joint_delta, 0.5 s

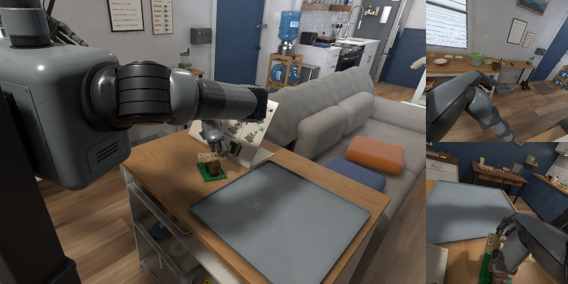R joints 66 42 -79 90 82 -112 -142, 530 -207 109, 19 -23 -95, -86 -51 -5, 15, tips 17 25 108, 26 67 109, 6 45 64, -13 42 57. L joints -28 78 64 134 -111 84 -73, 440 349 467, 66 -33 -67, -41 -91 5, 96, tips 17 13 122, 29 -106 123, 6 -107 125, -18 -107 121. Torso joints 755. Base. Camera -263 -501 617, 81 34 -48, 41 -91 4

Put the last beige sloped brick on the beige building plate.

R529501444488528549507485t501506498i500492497m500499501r500500500 L501501501499501501500500 T499 B500500500
